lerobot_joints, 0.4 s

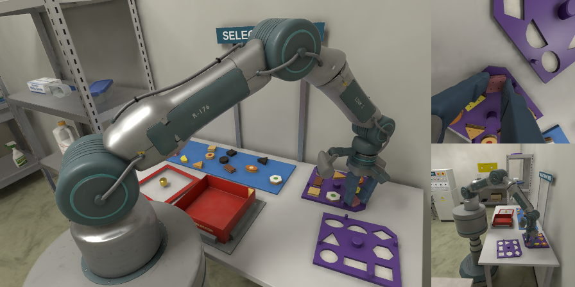R joints 46 62 74 3 49 -74, 484 -456 24, -4 10 -99, -43 89 11, 28. Torso joints 231. Base. Camera -234 -356 611, 80 37 -48, 36 -93 -11
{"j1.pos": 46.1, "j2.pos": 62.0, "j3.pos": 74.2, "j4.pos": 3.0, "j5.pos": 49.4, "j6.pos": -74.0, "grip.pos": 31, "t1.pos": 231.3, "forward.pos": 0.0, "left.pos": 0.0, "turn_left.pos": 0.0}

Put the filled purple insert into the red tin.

{"j1.pos": 46.1, "j2.pos": 61.2, "j3.pos": 74.3, "j4.pos": 3.0, "j5.pos": 50.2, "j6.pos": -73.9, "grip.pos": 48, "t1.pos": 231.3, "forward.pos": 0.0, "left.pos": 0.0, "turn_left.pos": 0.0}
